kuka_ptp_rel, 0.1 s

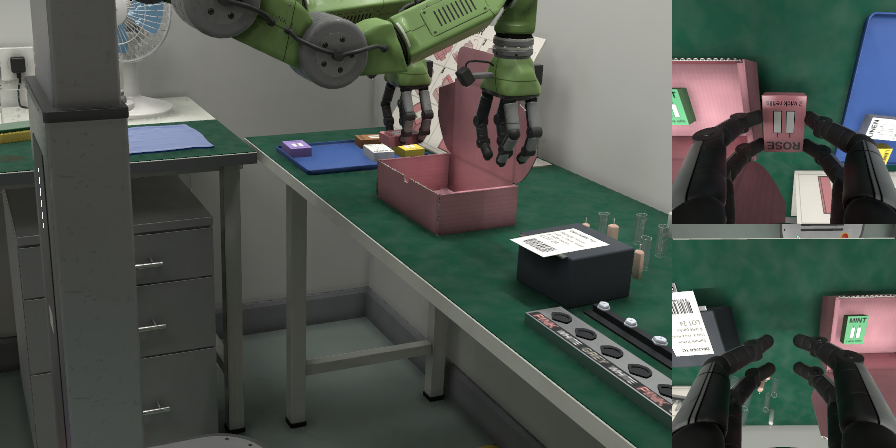R joints 2 -12 64 61 59 -147 -33, 497 -210 912, 0 0 -100, -2 100 0, 21, tips 19 -19 147, 18 18 146, -18 18 147, -18 -18 146. L joints -5 -16 77 35 40 -119 -44, 508 159 859, 0 1 -100, 0 100 1, 40, tips 19 27 146, 18 -28 146, -18 -28 146, -18 28 146. Torso joints 736. Base. Camera -285 -1436 1281, 36 88 -32, 93 -37 2

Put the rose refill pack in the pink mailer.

R: GRIP(21.4)
L: PTP_REL {A1 -3.05, A2 1.89, A3 -0.74, A4 -1.51, A5 -0.34, A6 0.57, A7 2.90}
L: GRIP(24.8)
